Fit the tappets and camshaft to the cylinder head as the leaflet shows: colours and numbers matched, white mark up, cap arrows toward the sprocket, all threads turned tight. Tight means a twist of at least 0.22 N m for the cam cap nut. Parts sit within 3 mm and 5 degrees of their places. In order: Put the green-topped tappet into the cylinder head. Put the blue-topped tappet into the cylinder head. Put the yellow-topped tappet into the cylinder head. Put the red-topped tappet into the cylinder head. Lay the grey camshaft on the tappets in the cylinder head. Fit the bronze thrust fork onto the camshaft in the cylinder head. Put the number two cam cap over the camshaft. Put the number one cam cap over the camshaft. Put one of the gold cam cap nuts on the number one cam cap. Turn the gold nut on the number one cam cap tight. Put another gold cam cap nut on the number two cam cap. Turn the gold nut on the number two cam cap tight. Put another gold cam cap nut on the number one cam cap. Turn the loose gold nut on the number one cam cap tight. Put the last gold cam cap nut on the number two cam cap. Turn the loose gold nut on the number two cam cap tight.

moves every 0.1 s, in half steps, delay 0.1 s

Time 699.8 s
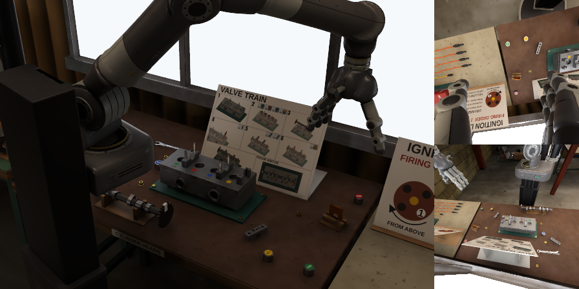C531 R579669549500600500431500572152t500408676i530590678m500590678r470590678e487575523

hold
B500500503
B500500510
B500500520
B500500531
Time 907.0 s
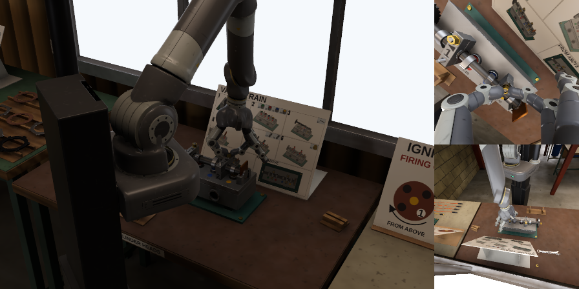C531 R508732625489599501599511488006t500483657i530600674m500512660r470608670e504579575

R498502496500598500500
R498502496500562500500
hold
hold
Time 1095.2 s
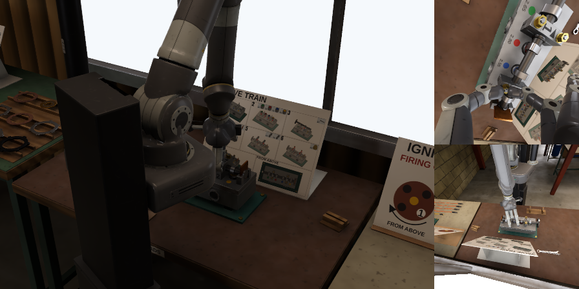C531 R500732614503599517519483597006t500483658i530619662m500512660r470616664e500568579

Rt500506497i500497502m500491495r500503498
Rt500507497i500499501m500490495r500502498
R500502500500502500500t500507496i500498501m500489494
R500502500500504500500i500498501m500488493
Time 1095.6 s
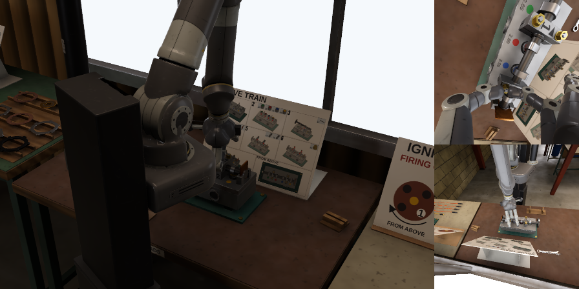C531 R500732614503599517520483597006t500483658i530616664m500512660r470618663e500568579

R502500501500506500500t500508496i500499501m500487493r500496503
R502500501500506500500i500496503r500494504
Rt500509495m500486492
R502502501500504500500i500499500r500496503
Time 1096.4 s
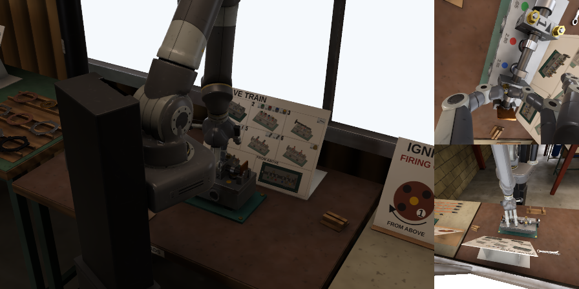C531 R500732614504599516526483595006t500483658i530611667m500512660r470610668e499568579

R502502501501506498500i500497502m500482489e502500501
Rt500512493m500481488r500498501e502502501
R502502501500504500500
R502502501500506500500t500513492i500498501m500480487r500497502
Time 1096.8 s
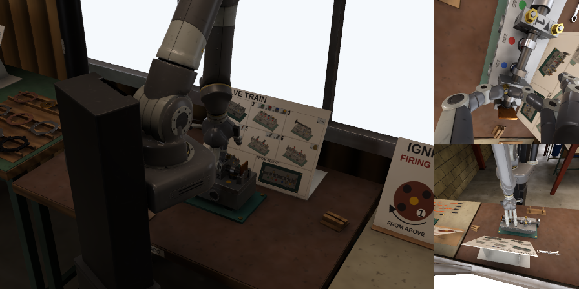C531 R500732614505598517529483594006t500483658i530608669m500512660r470608669e498568579

R502502501500506500500
R502502501500504500500t500514492i500498502m500478486r500498501
R502500501500504500500i500498501r500498501
R502502501500506500500t500515491m500477485r500498501
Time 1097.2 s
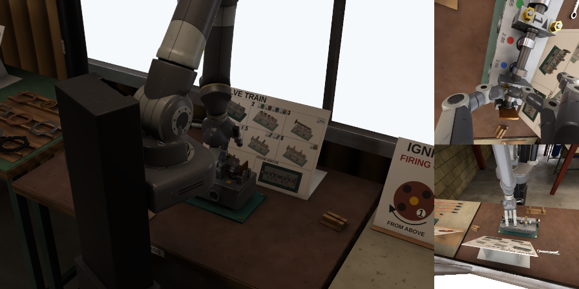C531 R500732614506598516533483593006t500483658i530605671m500512661r470605671e498568579

Ri500498501m500477484r500498501
R502502501500504500500
R502502501500506500500t500516490i500498501m500475483r500498501
hold
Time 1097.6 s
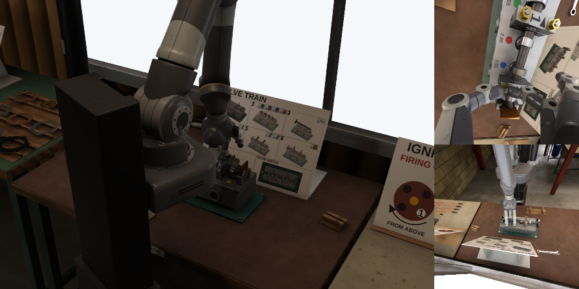C531 R500732614506599516536483592006t500483658i530604672m500512661r470604671e498568579

R502502501500504500500t500517490i500497501m500474482r500497502
R502502501500506500500
R502502501500506500500t500518489i500498501m500473481
R502502501500504500500m500472480r500498501
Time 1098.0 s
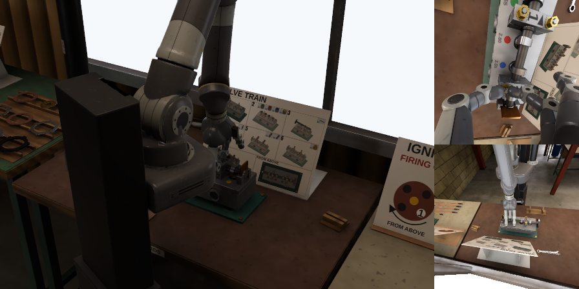C531 R500732614507599516540483590005t500483658i530601673m500512661r470601673e497568580

R502502501500504500500
R502502501500506500500t500519488i500498501m500471479r500498501
R502502501500506500500t500519487m500470478r500498501
R502502501500504500500i500497502m500470477r500497501
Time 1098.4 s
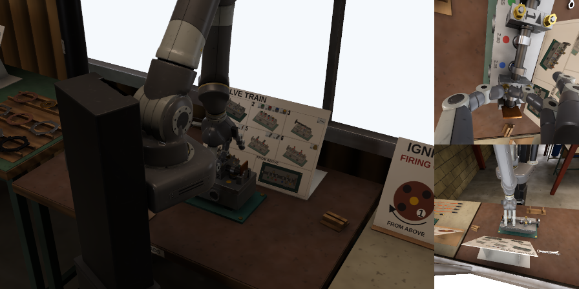C531 R500732614507599515543483589005t500483658i530599674m500512661r470600674e497568580

R502502501500504500500
R503502499500506500500t500520486i500498501m500469476r500498501
R503502499500506500500
R503502499500504500500t500521486i500498501m500468475r500498501
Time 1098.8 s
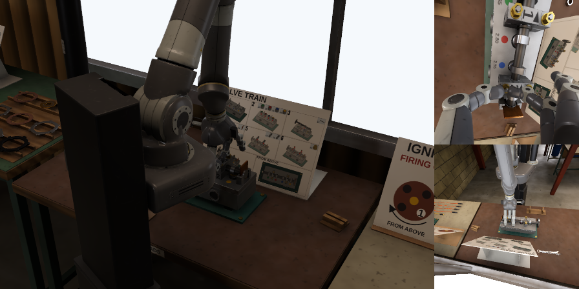C531 R500732614508599515546483587005t500484658i530597675m500512661r470597675e497568580

R503502499500504500500
R503502499500506500500
R503502499500506500500
R503502499501506498500
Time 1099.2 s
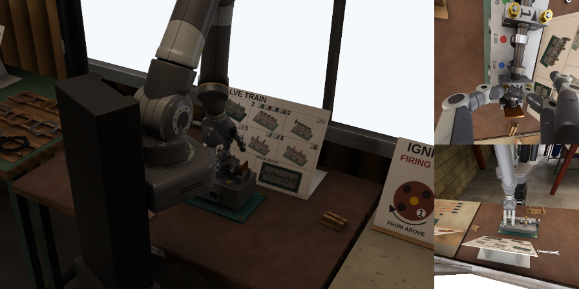C531 R500732614508599515549483586005t500484658i530596676m500512661r470596676e497568580

R503502499501506498500
R503502499500504500500
R503502499500504500500
R503502499500506500500
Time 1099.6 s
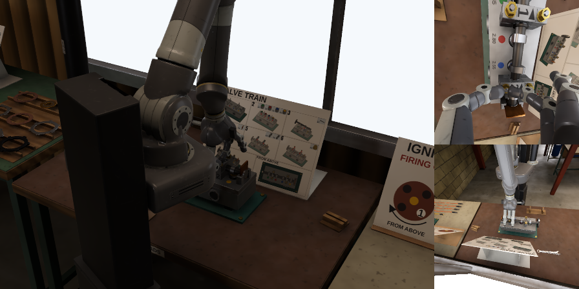C531 R500732614509598515552483584005t500484658i530596676m500512661r470596676e497568580

R503502499500514500500
R503502499500522500500
R503502499500528500500
R504502501500532500500e492502509
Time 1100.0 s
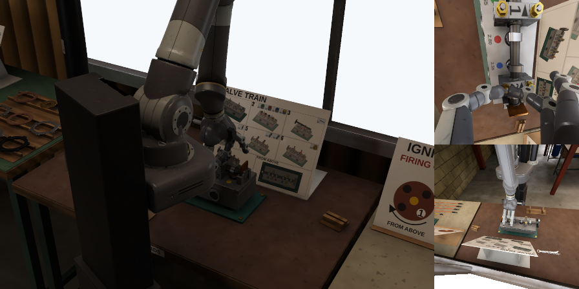C531 R501732614511599513565483574005t500484658i530596676m500512661r470596676e497568580

R504502501500532500500
R503502499500532500500
R504502501500532500500
R504502501500532500500
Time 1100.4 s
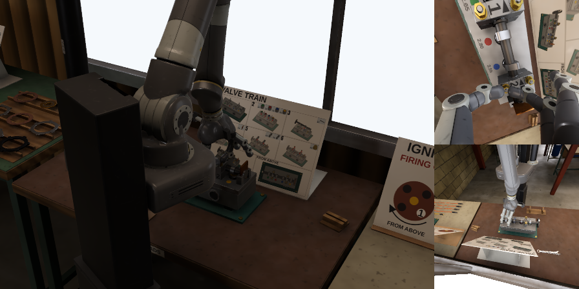C531 R501732614514599510579483559005t500484658i530596676m500512661r470596676e495569582

R503502499500532500500
R504502501500532500500
R504502501500532500500
R504502501501532498500
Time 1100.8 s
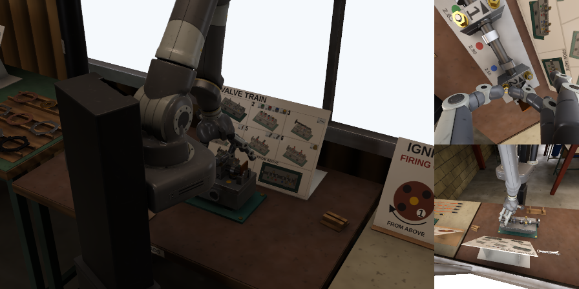C531 R501732614515599507590483541006t500484658i530596676m500512661r470596676e496569582

R504502501501532498500
R504502501500534500500
R504502501500526500500
hold
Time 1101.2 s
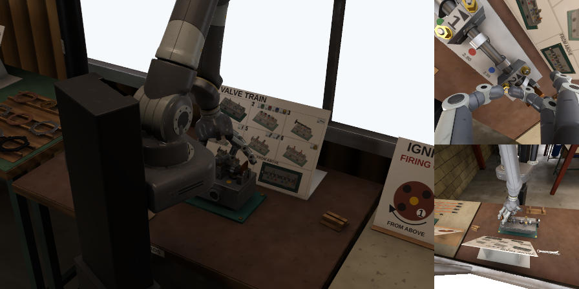C531 R501732614517599503596483521006t500483659i530596676m500513661r470596676e496570583

hold
R500500500500500500500
hold
Ri500499500m500467473r500499501
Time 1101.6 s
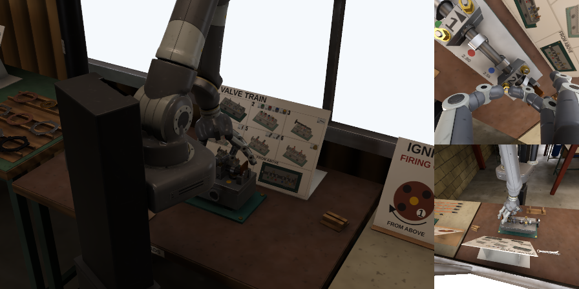C531 R501732614517599503596483521006t500483659i530595676m500513662r470595676e496570583

hold
Rt500517488m500472479
Rt500507496i500501500m500488493
Rt500499500m500501500r500501499
Rt500498500m500502500
Rt500496500m500504500r500501499
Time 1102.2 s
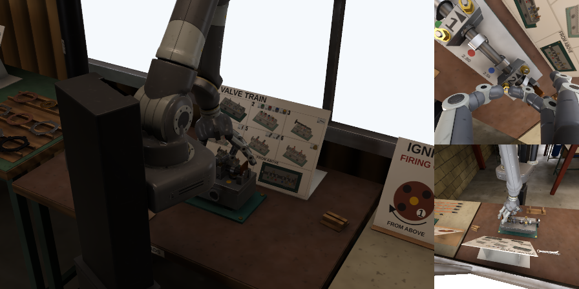C531 R501732614517599503596483521007t500483659i530596676m500513661r470595676e496570583

Rt500495500m500505500
Rt500495500i500513493m500507500r500513493
Rt500497499i500517491m500505499r500520488
Ri500520488m500503499r500520488
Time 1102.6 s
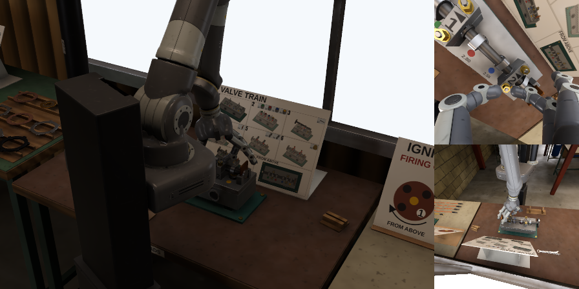C531 R501732614517599503596483521019t500478658i530609669m500520661r470610668e496570583

Ri500515489m500500499r500517489
Ri500510492r500511492
Ri500508493
Rr500503497
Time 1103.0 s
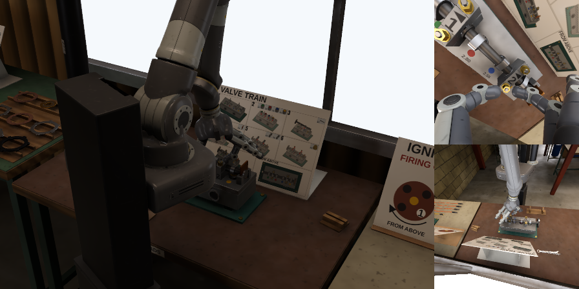C531 R501732614517599503596483521020t500477658i530622659m500520660r470623658e496570583

hold
Rt500501500
R500498500t500497500i500501499m500503500r500501499
R502486501500502500500t500489500m500512500
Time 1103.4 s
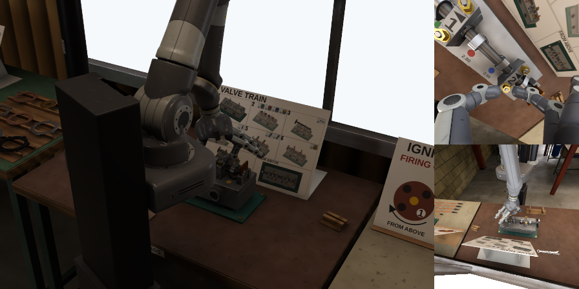C531 R501732614517599503596483521020t500477658i530624657m500521660r470624657e496569583

R503470502500504500500t500483505m500520508
R499448502t500480514m500520515
R494432501t500472517m500524515
R488432504501510503500t500476513m500522510
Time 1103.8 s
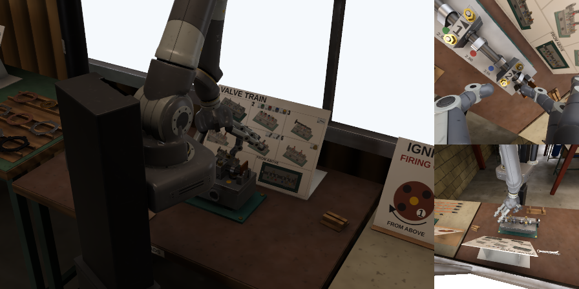C531 R500719614517598503597483518075t500451672i530625657m500549676r470624657e494563572

R481440506500522507500
R475448512498528511500m500508501
R472454513498530511500
R469456513499530512500
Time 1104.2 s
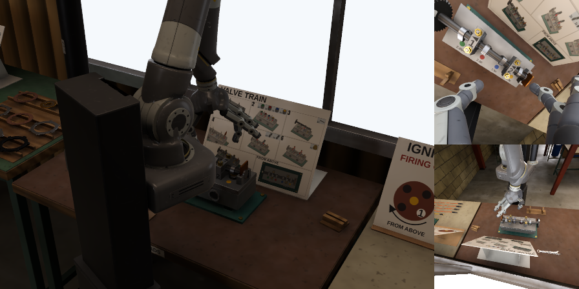C531 R494708616511599500599489497099t500438677i530625657m500560678r470624657e490558562

R469456513500530510500t500499499
R470458511500530510500
R469458513502530511500
R473464511502532511500
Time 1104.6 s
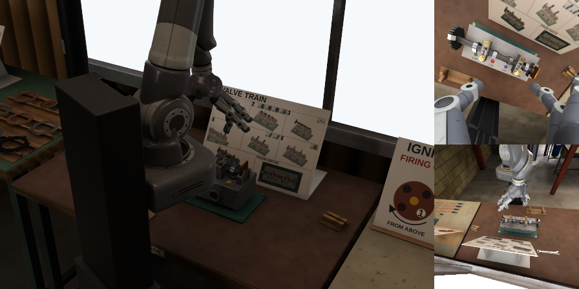C531 R488700619505600500597495476099t500438676i530625657m500560678r470624657e485555555

R480472508500530510500
R489484505500518507500
R496496502501506503500
R500500500
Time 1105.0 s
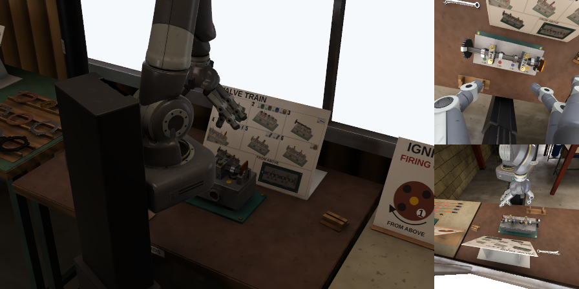C531 R485696620500600500593500462100t500438676i530625657m500560678r470624657e483554553

hold
hold
hold
hold
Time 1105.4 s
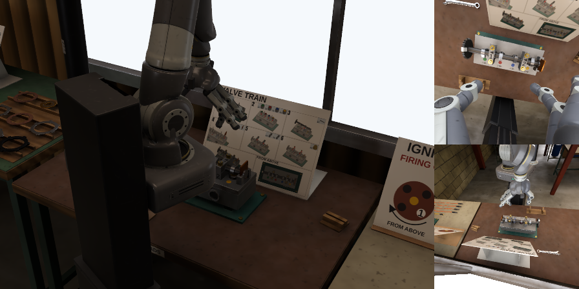C531 R485696620500600500593500462100t500438676i530625657m500560678r470624657e483554553

hold
hold
hold
